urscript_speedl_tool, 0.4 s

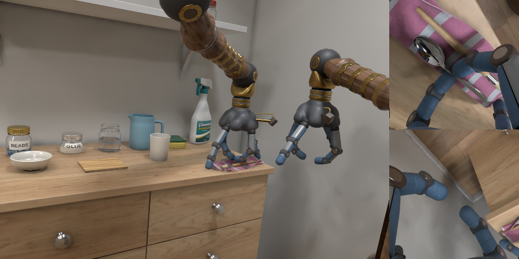R 361 230 888, 0 100 0, -61 0 79, 30, tips 0 -25 163, 146 0 158, 0 24 163, -146 0 158. L 158 281 1006, 0 100 0, 65 0 -76, 2, tips 0 11 163, 123 0 175, 0 -11 163, -116 0 177. Camera 295, 2 18 98, 100 -9 0

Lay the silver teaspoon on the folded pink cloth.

speedl(in_tool([0.000, 0.000, 0.000, 0.00, 0.00, 0.00]), a=5) # right
rq_move(216) # right
set_thumb([0.000, 0.000, 0.000]) # right
set_index([0.000, 0.000, 0.000]) # right
set_middle([0.000, 0.000, 0.000]) # right
set_ring([0.000, 0.000, 0.000]) # right
speedl(in_tool([0.000, 0.000, 0.000, 0.00, 0.00, 0.00]), a=5) # left
rq_move(243) # left
set_thumb([0.000, 0.013, 0.002]) # left
set_index([0.003, 0.000, -0.003]) # left
set_middle([0.000, -0.011, 0.002]) # left
set_ring([-0.006, 0.000, -0.002]) # left
